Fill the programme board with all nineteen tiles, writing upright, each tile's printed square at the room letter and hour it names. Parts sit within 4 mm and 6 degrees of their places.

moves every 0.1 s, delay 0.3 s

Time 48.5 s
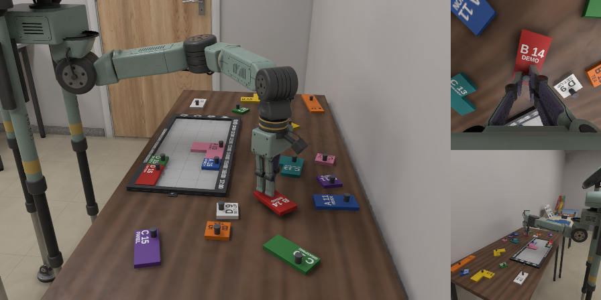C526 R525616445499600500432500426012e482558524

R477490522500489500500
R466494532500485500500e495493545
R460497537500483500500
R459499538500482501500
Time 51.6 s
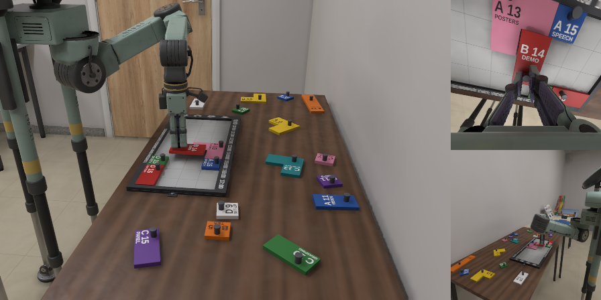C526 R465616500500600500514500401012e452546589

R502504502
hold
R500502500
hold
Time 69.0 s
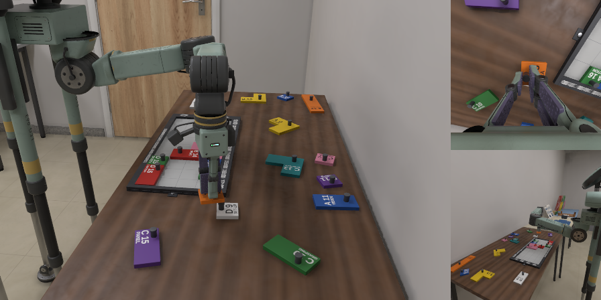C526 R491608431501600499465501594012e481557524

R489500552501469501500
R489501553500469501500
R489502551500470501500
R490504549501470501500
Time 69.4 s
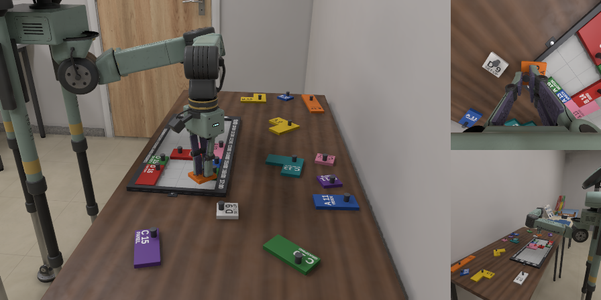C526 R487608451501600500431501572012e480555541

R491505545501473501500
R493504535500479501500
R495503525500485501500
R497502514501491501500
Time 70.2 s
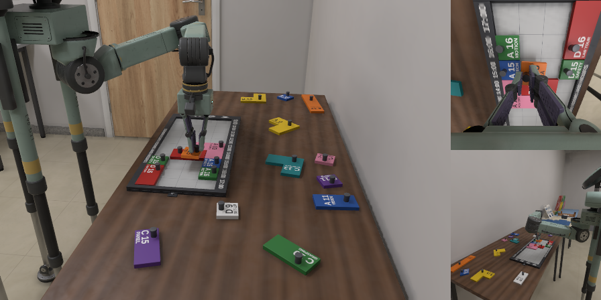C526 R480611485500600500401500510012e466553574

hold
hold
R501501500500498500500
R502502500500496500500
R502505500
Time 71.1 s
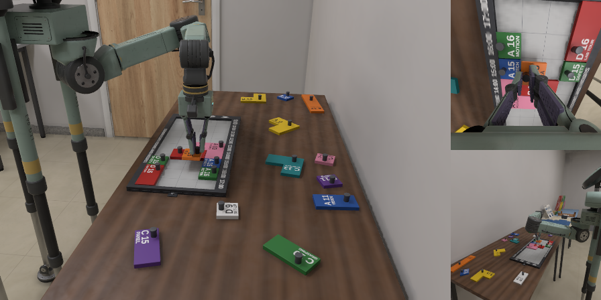C526 R480613485500600500400500505012e466552574

R500510500
R502506501
R503503502
R502503502
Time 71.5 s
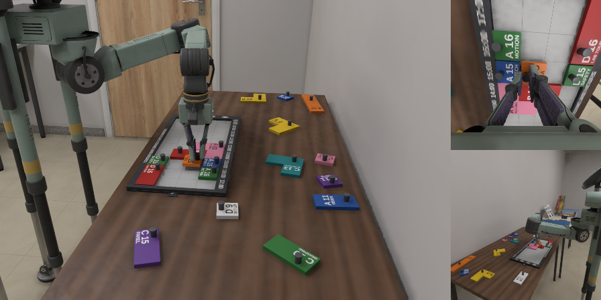C526 R480618485500600500400500504012e467555574

R500503501
hold
hold
R500501500500500500516
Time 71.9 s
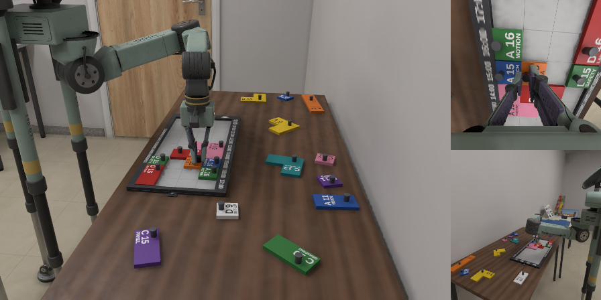C526 R481619486500600500400500504012e467556575

hold
hold
hold
hold
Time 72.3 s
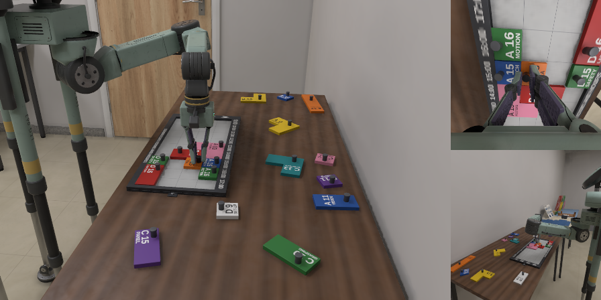C526 R481620486500600500400500504019e467556575

hold
R500497500
R500492500
R500488500
R500485500
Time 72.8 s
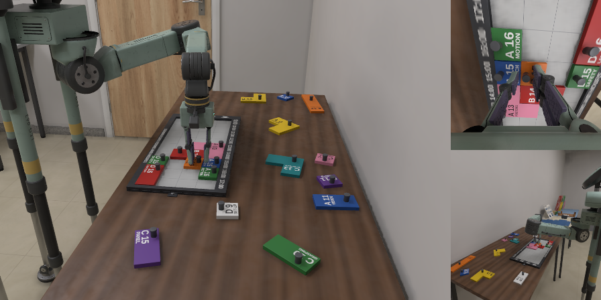C526 R481620486500600500400500504028e467556575

R502485497
R504488490500499500500
R507492477500498500500
R511494461500496501500
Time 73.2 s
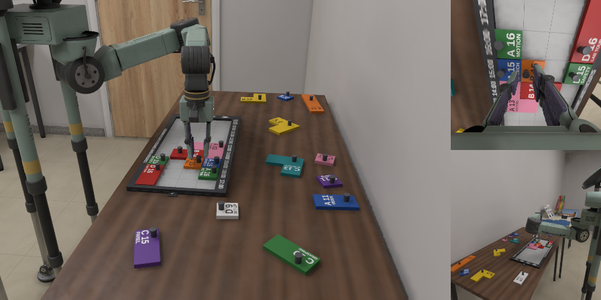C526 R481614486501600500400501504028e466553574

R514497452500494501500
R516499448500494500500
R516501448500494499500
R516502448499494499500
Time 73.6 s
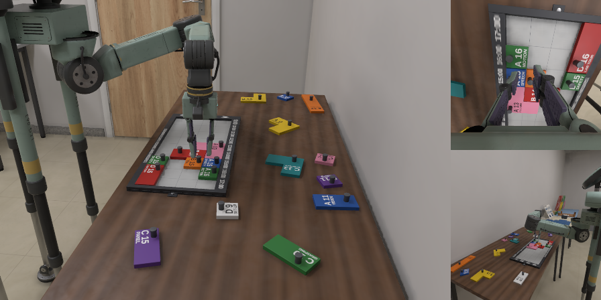C526 R485610473499600500400499500028e474551560

R516503449499494499500
R515505451499495499500
R512506459499496499500
R509506470499496499500
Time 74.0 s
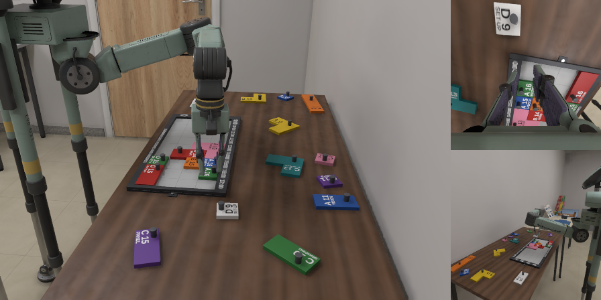C526 R492611450499600500400499490028e480551537

R507504481
R504503491
R501501497
hold
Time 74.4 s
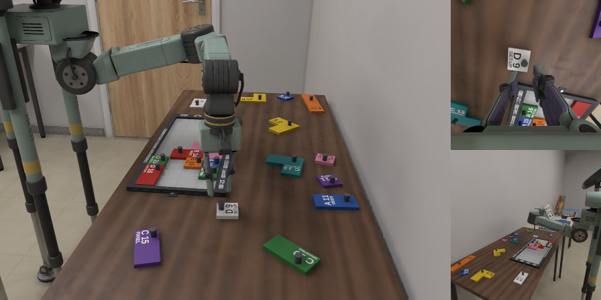C526 R497613434499600500401499484028e481553522

R500500500500500500500
hold
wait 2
R501505499
R502511499
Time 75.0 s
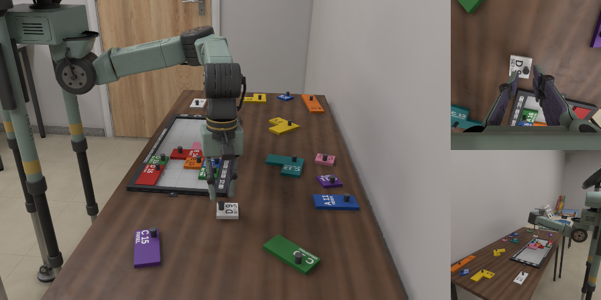C526 R497613433500600500401500484028e481553522

R501514499
R501514500
R501511500
R500508500
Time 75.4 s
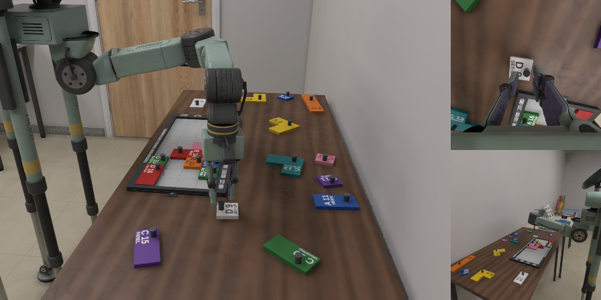C526 R498616432500600500401500484028e481554521

hold
hold
hold
R500500500500500500472
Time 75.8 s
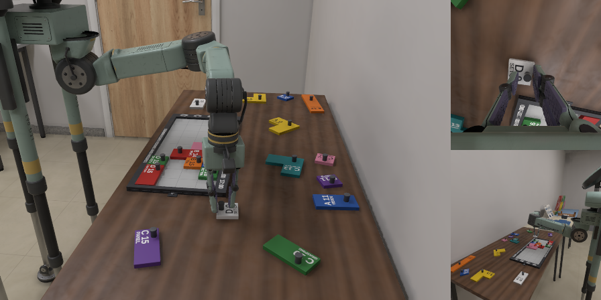C526 R498621432500600500401500484028e481556521

hold
hold
hold
hold
hold
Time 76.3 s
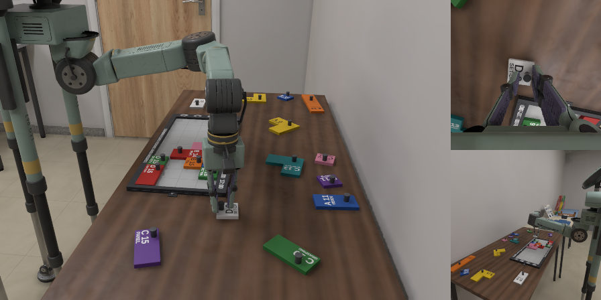C526 R498621432500600500401500484021e481557521

hold
hold
R500496500
R500490500
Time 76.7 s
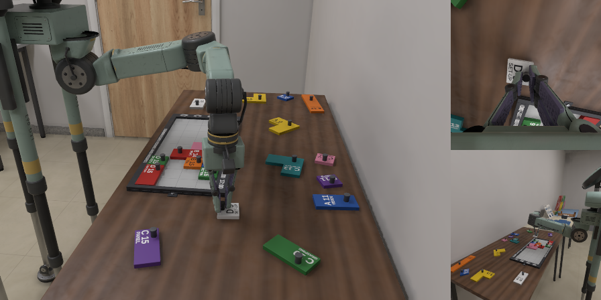C526 R498621432500600500401500484012e481557521

R500484500
R500479500
R500479504500497500500
R498483510500493500500e499494510
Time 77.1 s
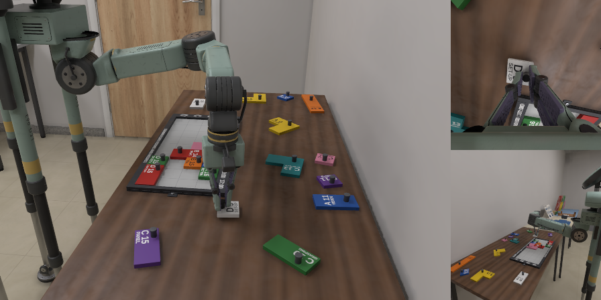C526 R498618432500600500401500484012e481555521

R494488521500486500500
R491492535500478501500
R489495544500472501500
R488498548501469501500
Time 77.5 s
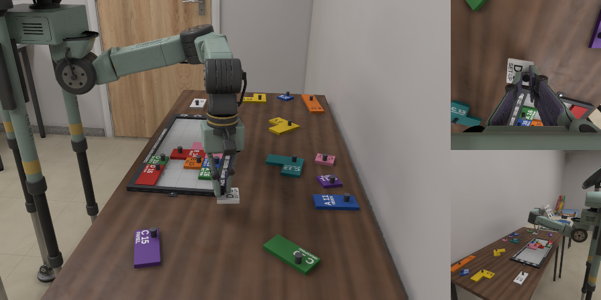C526 R497610435500600499403500476012e480551527

R487500547501469501500
R487500548501468501500
R487500548501468501500
R487500548501468501500e480493545
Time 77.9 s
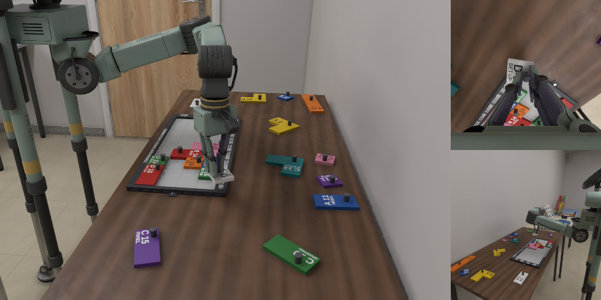C526 R493608452500600499418500443012e478547542

R487501549500468501500e480506548
R488500548500468501500e478508546
R488500547501469501500e473499542
R487500548501469501500e467493540
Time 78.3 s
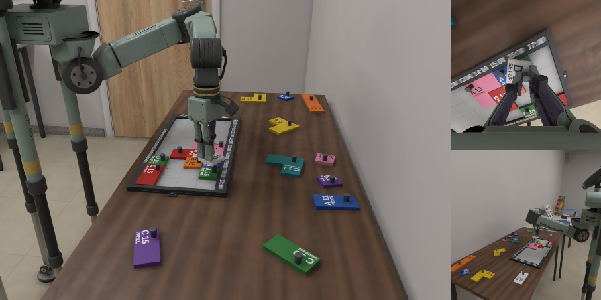C526 R487608473500600500453500412012e470543562

R487500548501468501500e463492539
R488501547501469501500
R488501547501469501500e461504537
R488500548500469500500e460515536
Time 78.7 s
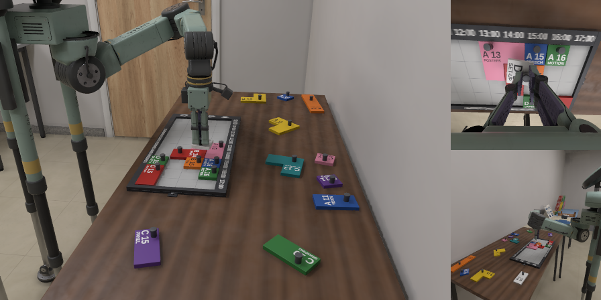C526 R481608497500600499506499400012e453543586

R488500548500468500500e455510533
R487500548501468501500e451501527
R487500548501468501500
R488500548501469501500
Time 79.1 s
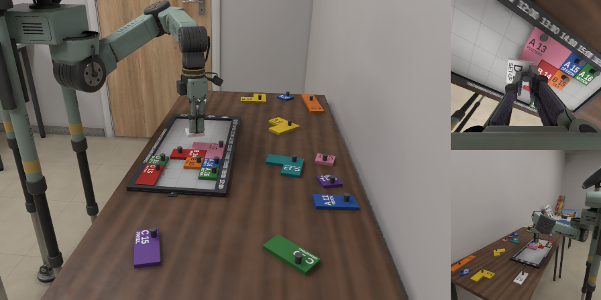C526 R475608517501600499551499414012e434546602

R488500547501469500500
R487502549501468500500
R488503547500469500500
R489504545500471501500
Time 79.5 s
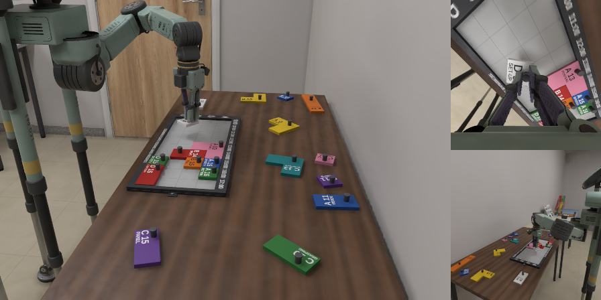C526 R470608536500600499582500442012e417545609

R490504538501476501500e464502502
R492504528501482500500
R496503517501489500500
R499502508501494500500
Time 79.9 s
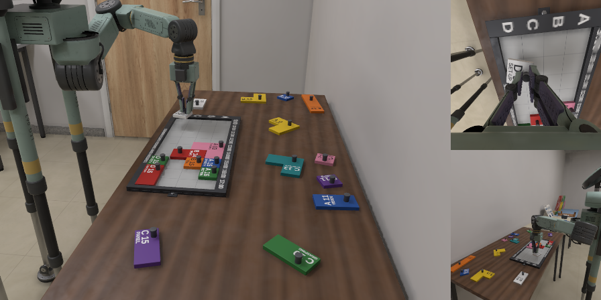C526 R464610558500600499600500490012e390545612

R500501503
R500500501500500500500
hold
hold
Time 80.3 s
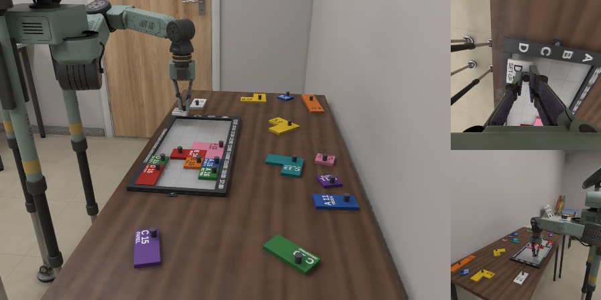C526 R463611565500600500600500505012e386546612

hold
hold
R501505500
R503510500
R502512500
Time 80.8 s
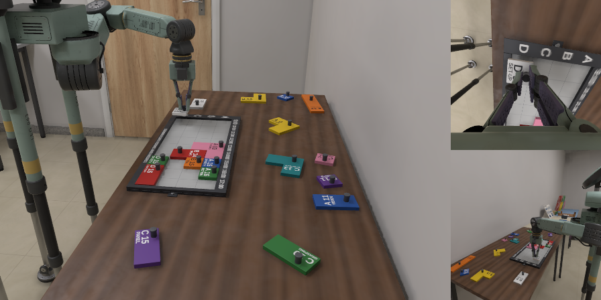C526 R463611565500600500600500505012e386546612

R501512500
R500511500
R500509500
R499506501
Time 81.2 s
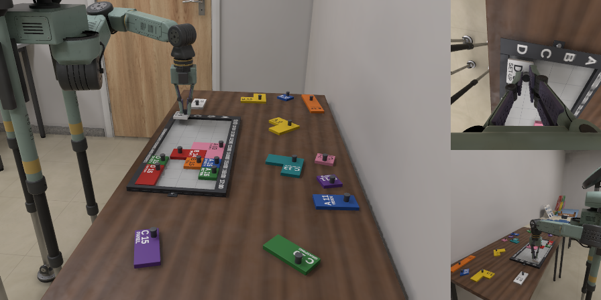C526 R463615565500600500600500505012e387547613

R498504502
R498502502
R499502500
hold
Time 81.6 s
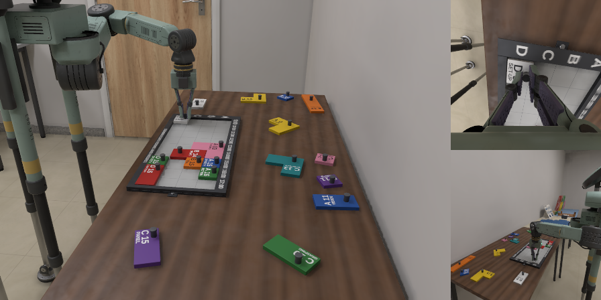C526 R463619565500600500600500505012e387549613

hold
hold
R500500501500500500516
hold
R500500500
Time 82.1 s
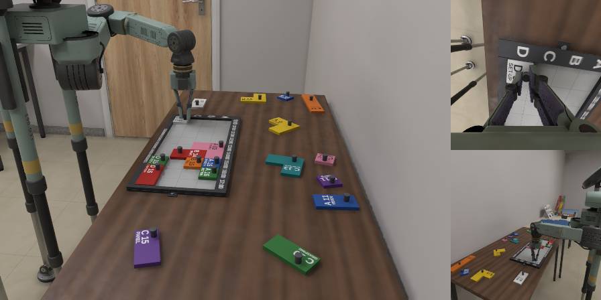C526 R463619565500600500600500505012e386549613

hold
hold
hold
R500497500
